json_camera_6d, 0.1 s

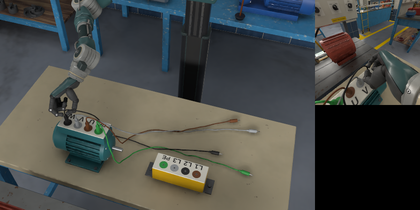R -320 41 1245, 13 98 15, -97 15 -17, 0, tips 18 36 106, 19 57 108, 6 43 74, -10 41 66, -21 39 60. Base. Camera 1163, 0 -67 -75
{"arm": {"position": [-0.320, 0.041, 1.245], "rotation": [0.187, 0.124, -0.975, -0.974, 0.153, -0.167], "gripper": 0.000, "thumb": [0.018, 0.036, 0.106], "index": [0.019, 0.057, 0.108], "middle": [0.006, 0.043, 0.074], "ring": [-0.010, 0.041, 0.066], "little": [-0.021, 0.039, 0.060]}, "base": [0.000, 0.000, 0.000]}

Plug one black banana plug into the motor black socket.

{"arm": {"position": [-0.319, 0.042, 1.246], "rotation": [0.187, 0.124, -0.975, -0.974, 0.153, -0.167], "gripper": 0.000, "thumb": [0.018, 0.037, 0.105], "index": [0.019, 0.055, 0.107], "middle": [0.006, 0.044, 0.073], "ring": [-0.011, 0.041, 0.066], "little": [-0.021, 0.038, 0.060]}, "base": [0.000, 0.000, 0.000]}
